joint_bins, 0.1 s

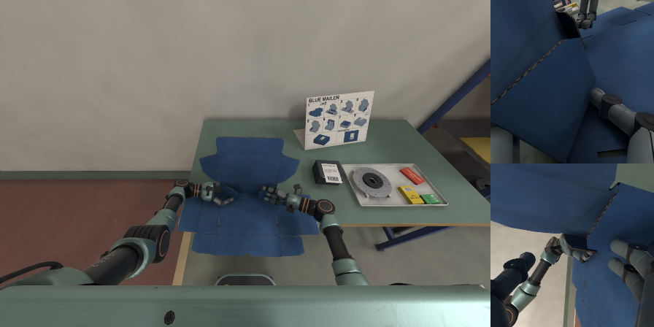R joints -6 10 85 94 -64 71, 473 -94 897, 43 89 -17, 11 -24 -96, 84, tips 0 -51 146, 12 51 147, -12 49 147. L joints 25 5 37 80 -83 -49, 512 67 823, 7 -96 -28, -93 4 -37, 39, tips 0 27 144, 12 -30 147, -12 -26 147. Torso joints 789. Base. Head 0 52. Camera 123 0 1545, 62 0 -78, 0 -100 0

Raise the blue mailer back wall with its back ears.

128 127 128 127 128 128 170 128 128 128 128 128 128 128 128 128 128 128 129 128 128 128 88 128 128 128 128 128 128 128 128 128 128 128 128 128 128 128
